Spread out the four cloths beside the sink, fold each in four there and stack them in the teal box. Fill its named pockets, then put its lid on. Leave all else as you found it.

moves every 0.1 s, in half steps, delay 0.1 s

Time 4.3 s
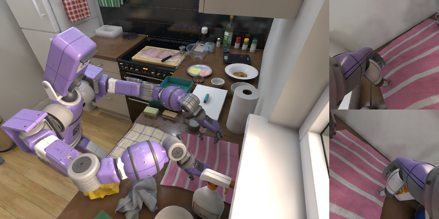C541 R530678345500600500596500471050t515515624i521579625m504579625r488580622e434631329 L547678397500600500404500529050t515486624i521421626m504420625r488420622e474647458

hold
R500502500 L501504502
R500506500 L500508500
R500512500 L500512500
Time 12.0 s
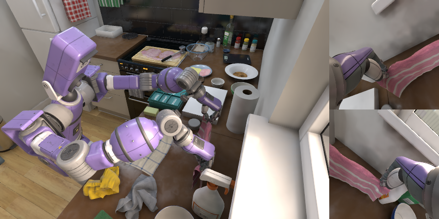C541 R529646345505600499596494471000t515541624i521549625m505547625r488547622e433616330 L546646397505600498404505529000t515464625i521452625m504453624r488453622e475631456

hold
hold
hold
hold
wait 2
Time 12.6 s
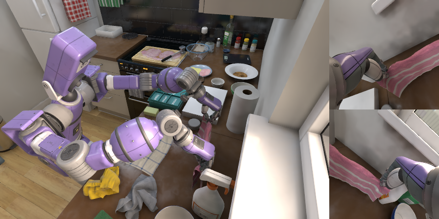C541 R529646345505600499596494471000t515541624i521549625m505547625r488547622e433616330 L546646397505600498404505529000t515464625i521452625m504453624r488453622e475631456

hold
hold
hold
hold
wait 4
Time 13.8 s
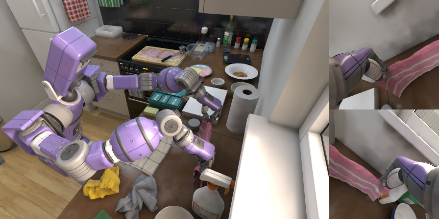C541 R529646345505600499596494471000t515541624i521549625m505547625r488547622e433616330 L546646397505600498404505529000t515464625i521452625m504453624r488453622e475631456

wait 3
R494498500 L494498502
R488496502501500502500 L487496506
R480496504 L479496508501500502500e502500520
R473496508501500502500 L474496510
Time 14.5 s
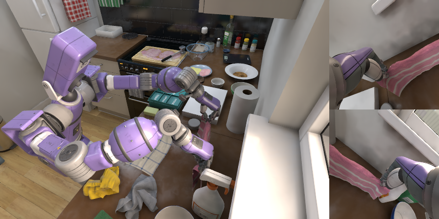C541 R527645345505600499596495471000t515541624i521549625m505547625r488547622e432616329 L544645398505600498404505529000t515464625i521451625m504453624r488453622e475631457

R467496510501500504500 L468494512501500504500
R463494509 L464494513
R461496510501500504500e479488479 L462496513501500504500
R461496510 L460498514501500504500
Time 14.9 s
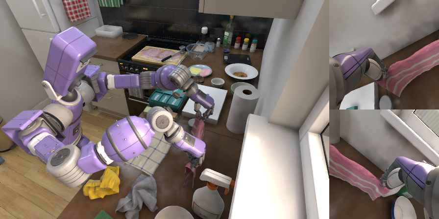C541 R520644347503600499596497471000t515541624i521549625m505547625r488547622e429615325 L537644400503600499404503529000t515464625i521451625m504453624r488453622e476632462

R463496509501500504500 L462498513501500504500
R461498510 L462498513
R461500510 L462500513501500504500
R462500511501500502500 L460500514
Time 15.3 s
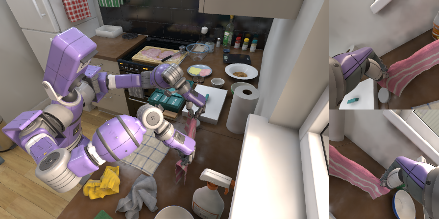C541 R512644350501600500596499471000t515541624i521549625m505547625r488547622e424614320 L529644402501600499404501529000t515464625i521451625m504453624r488453622e476635467

R462500511 L460500514
R459500510 L460500514e497504526
R457502511 L458502515
R453504512 L453504516
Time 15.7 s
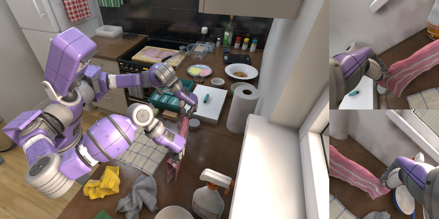C541 R503644352501600500596499471000t515541624i521549625m505547625r488547622e420613317 L520644405501600500404501529000t515464625i521451625m504453624r488453622e475636471

R452508514 L453508516e497502530
R454508514 L457510515e495494533
R463510509 L464512513e495492531
R475512506 L474514510e495492526
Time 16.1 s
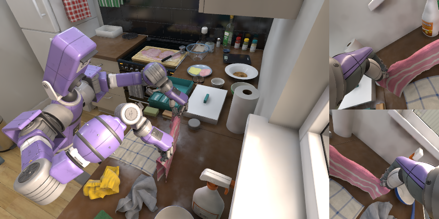C541 R494645355501600500596499471000t515541624i521549625m505547625r488547622e415613312 L511645408501600500404501529000t515464625i521451625m504453624r488453622e475637478

R492520500499500502500 L491518505e497496518
R508522498499500504500 L508520500501500502500e499498504
R521526494501500504500 L524524495501500504500e501502496
R528532489501500504500 L531532493501500504500
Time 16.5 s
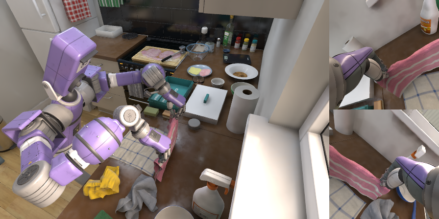C541 R493649355499600500596501471000t515541624i521550625m505547625r488547622e414615311 L510649408500600500404500529000t515464625i521451625m504453624r488453622e474636481

R534534488501500504500 L535534492501500504500
R536534487 L537534491501500504500
R534532490501500502500 L535532492
R530530489501500502500 L531530493501500502500
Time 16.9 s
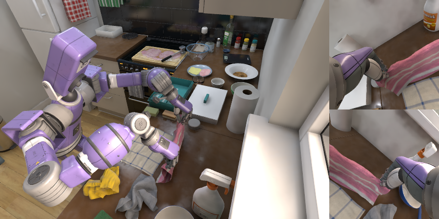C541 R500656353497600501596503471000t515541624i521550625m505547625r488547622e418618313 L517656406497600501404497529000t515464625i521451625m504453624r488453622e474639479

R530532489501500502500 L529530493501500502500
R528530489501500502500 L529530493501500502500
R528532489 L529532493
R528532489501500502500 L529532493501500502500
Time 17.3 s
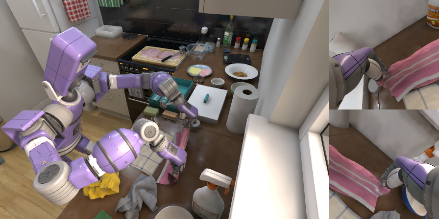C541 R506662351495600502596505471000t515541624i521550625m505547625r488547622e421621315 L523662404495600501404495529000t515464625i521451625m504453624r488453622e475641476

R528530489 L527530494
R528530489 L529530491
R529530491498500501500 L529530493501500502500
R528530489499500502500 L529530493
